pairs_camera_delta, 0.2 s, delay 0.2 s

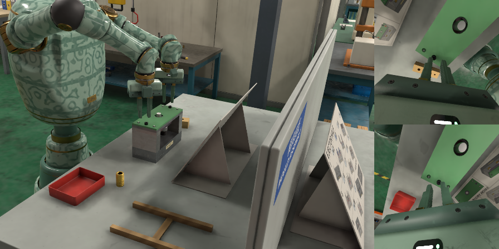R -151 -37 1305, -6 91 41, 94 -8 32, 21. L -75 -100 1468, -5 91 41, -100 -4 -3, 21. Base. Camera 687, 5 -91 -41

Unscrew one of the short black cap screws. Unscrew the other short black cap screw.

R: position x=+2 y=+5 z=+2 rotation rx=-0.3 ry=+1.4 rz=+0.1 | L: position x=+0 y=+0 z=+0 rotation rx=+0.0 ry=-0.2 rz=+0.0 | base forward=+0 left=+0 turn_left=+0.0
